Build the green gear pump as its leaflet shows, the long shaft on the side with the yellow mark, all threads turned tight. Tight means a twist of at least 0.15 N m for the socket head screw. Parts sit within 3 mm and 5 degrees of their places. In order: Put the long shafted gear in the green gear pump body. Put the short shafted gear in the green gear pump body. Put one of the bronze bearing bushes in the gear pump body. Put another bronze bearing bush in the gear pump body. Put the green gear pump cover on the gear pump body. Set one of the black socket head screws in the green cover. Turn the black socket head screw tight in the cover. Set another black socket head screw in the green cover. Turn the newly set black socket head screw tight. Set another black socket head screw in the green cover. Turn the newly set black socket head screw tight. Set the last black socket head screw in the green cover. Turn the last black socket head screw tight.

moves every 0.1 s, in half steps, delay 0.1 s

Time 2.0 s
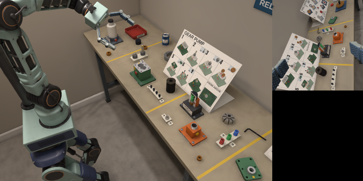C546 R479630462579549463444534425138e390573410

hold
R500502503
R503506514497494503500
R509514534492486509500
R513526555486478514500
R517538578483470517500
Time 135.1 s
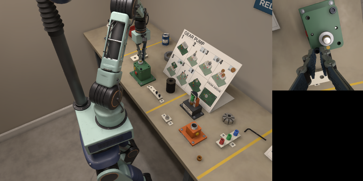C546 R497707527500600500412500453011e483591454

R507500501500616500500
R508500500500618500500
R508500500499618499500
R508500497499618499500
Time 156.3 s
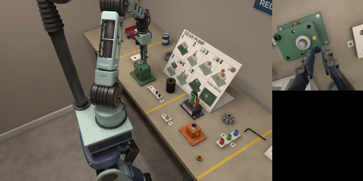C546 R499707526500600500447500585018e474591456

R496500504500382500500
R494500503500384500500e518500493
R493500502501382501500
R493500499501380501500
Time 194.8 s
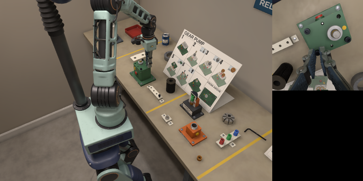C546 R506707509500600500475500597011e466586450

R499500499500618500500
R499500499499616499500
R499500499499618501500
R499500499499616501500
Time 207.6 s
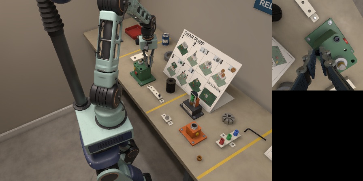C546 R506707509500600500400500501011e473585447

R500500500499614501500
R500500500500616500500
R500500500500616500500
R501500499500618500500e470506516
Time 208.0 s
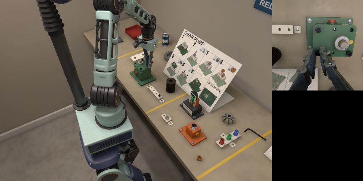C546 R506707509500600500437500577011e469585449

R501500499500616500500
R501500499499614499500
R501500499499618499500
R501500499497618500500
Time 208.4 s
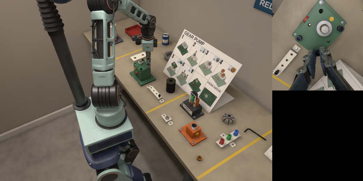C546 R506707509500600500519500598011e463586452

R501500499499618501500
R501500499500616500500
R500500497499614499500e463514517
R500500497499610499500
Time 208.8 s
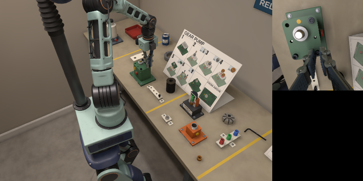C546 R506707509499600501589500546011e458588455

R500500497499566499500
R500500497499524499500
hold
hold
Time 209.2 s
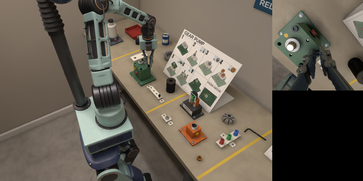C546 R506707509500600500600500507011e453590457

R500500497499498501510
R500500497499498501507
hold
hold
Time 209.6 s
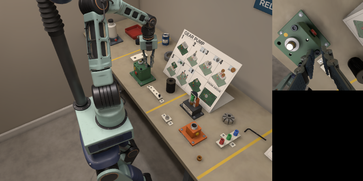C546 R506707509499600500600501507018e453590458

R500502500500492500500
R500502500501454499500
R500502500501412499500
R501502499500394500500
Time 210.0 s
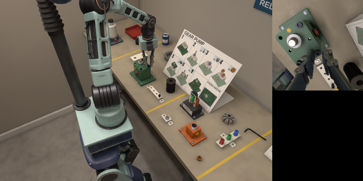C546 R506707509500600500595500531018e454589457

R503502500500390500500
R501502501500388500500
R500502500500388500500e522492488
R500502500500392500500
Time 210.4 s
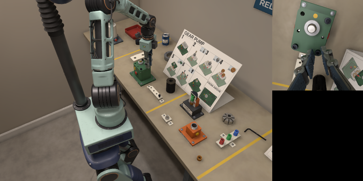C546 R506707509500600500541500591018e461587453

R497502500500388500500
R500502500500390500500
R500502500500390500500
R499502499500390500500
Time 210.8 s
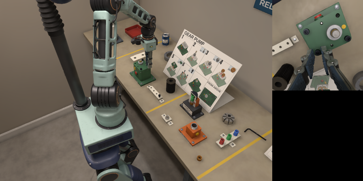C546 R506707509500600500450500587018e467585450

R499502499500388500500
R500502497500388500500e518498493
R501502499500390500500
R500502500500390500500
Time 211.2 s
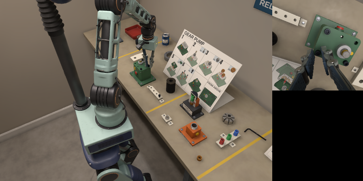C546 R506707509500600500405500530018e471585448

R500502500500390500500
R501502499500388500500
R503502500500390500500
R501502501500388500500
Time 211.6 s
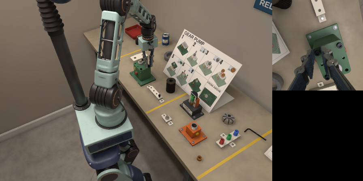C546 R506707509500600500419500441018e477585446

R501502501501396501481e514500494
R499502501501436501500
R497502500500480500500
hold
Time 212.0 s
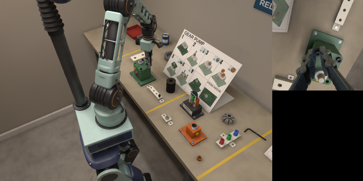C546 R507707509500600500457500410012e479585445

R500500500500500500500
hold
R500500500500508500500
R499500499500548500500
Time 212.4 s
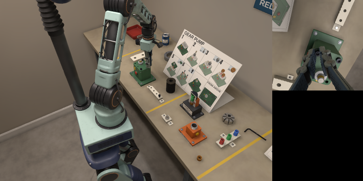C546 R507708509500600500457500410011e479585445

R499500499500590500500
R500500500500608500500
R500500500500614500500
R500500500500614500500
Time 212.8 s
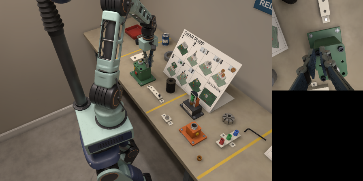C546 R506708509500600500410500456011e476585446

R500502500500612500500
R500502500500612500500
R500502500499612499500
R501502501499612499500e472506514
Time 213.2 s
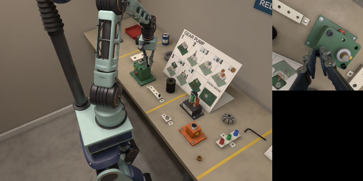C546 R506708509500600500408500538011e472585448

R501502501500612500500
R501502501500614500500
R503502500500612500500
R503502500499610501500
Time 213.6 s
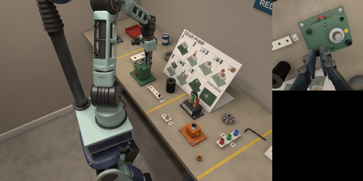C546 R506707509500600500478500598011e466586451

R501502499500612500500
R501502499499614499500e468508516
R501502499499606499500
R501502499500568500500
